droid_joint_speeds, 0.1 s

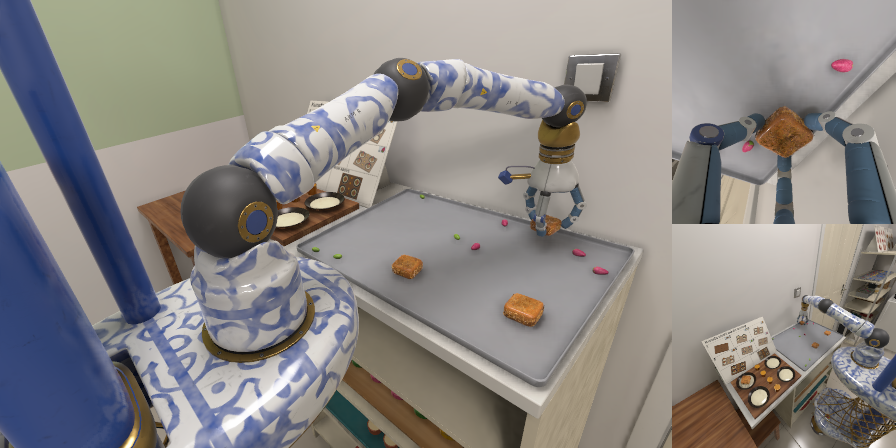R joints -7 71 -50 53 52 69 -39, 688 -143 51, 8 -1 -100, 99 9 8, 52, tips 0 -33 147, 30 17 146, -29 17 147. Torso joints 586. Base. Camera -89 -396 460, 54 70 -46, 75 -65 -11

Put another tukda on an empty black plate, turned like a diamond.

[-0.62, -0.46, 0.00, 0.75, -0.21, -0.13, -0.15, 0.74, 0.000, 0.000, 0.000, 0.000, 0.000, 0.000, 0.000, 0.000, 0.000, 0.000, 0.000, 0.000, 0.00]
